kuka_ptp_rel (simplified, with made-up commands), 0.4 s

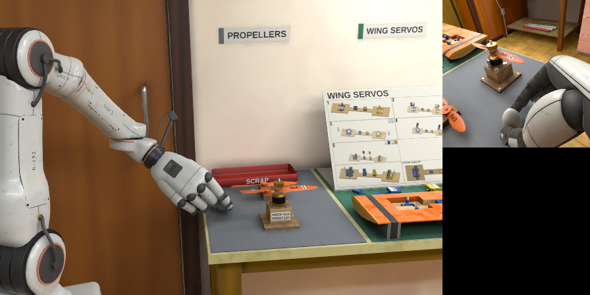R joints -55 3 126 -84 80 157, 508 240 29, 66 15 -74, 23 -97 1, 15, tips 23 41 176, 22 90 178, 9 64 89, -14 61 80, -31 59 72. Torso joints 360. Camera 189 -828 517, 27 92 -29, 96 -30 -3

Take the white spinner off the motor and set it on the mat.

PTP_REL {A1 0.04, A2 0.31, A3 0.03, A4 -0.05, A5 -0.24, A6 0.38}
GRIP(0.0)
